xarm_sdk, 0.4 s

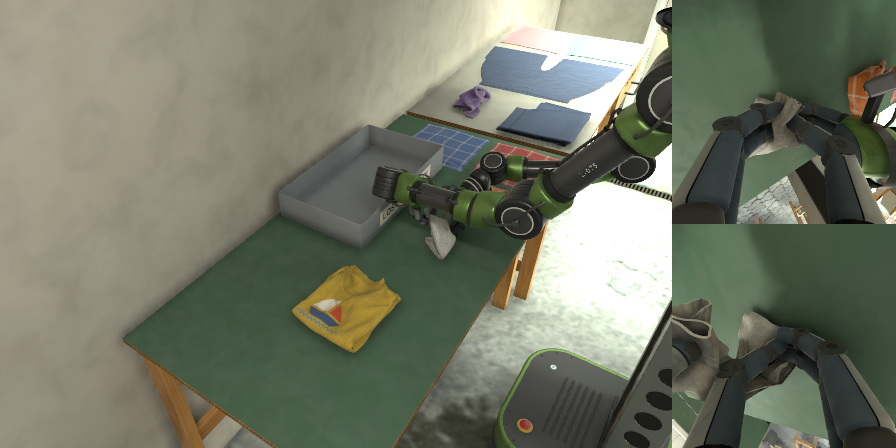R 522 58 16, 15 41 -90, -31 -84 -44, 0, tips 0 -4 144, 12 1 146, -12 2 144. L 565 84 88, -12 -39 -92, -37 -84 40, 0, tips 0 8 145, 12 -8 146, -12 -8 146. Base. Camera 53 1164 1004, 49 -61 -62, -80 -59 -4
right.set_servo_cartesian([522.5, 58.0, 16.3, -153.9, -0.1, -20.2])
right.set_gripper_position(0)
right.move_thumb(0.0, -4.1, 144.1)
right.move_index(11.5, 0.7, 145.7)
right.move_middle(-11.5, 1.6, 144.4)
left.set_servo_cartesian([565.5, 83.8, 88.1, 156.3, -2.5, -22.9])
left.set_gripper_position(0)
left.move_thumb(0.0, 8.0, 144.9)
left.move_index(11.5, -8.0, 146.3)
left.move_middle(-11.5, -8.3, 146.2)
base.move(0.0, 0.0, 0.0)

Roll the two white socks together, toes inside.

right.set_servo_cartesian([512.6, 55.7, 13.6, -154.1, 0.0, -20.0])
right.move_thumb(0.0, 4.3, 139.9)
right.move_index(11.5, -6.4, 142.3)
right.move_middle(-11.5, -2.1, 142.9)
left.set_servo_cartesian([578.6, 72.1, 60.1, 159.5, 0.1, -24.1])
left.set_gripper_position(1)
left.move_thumb(0.0, -4.4, 139.3)
left.move_index(11.5, 1.8, 142.4)
left.move_middle(-11.5, 0.7, 142.6)
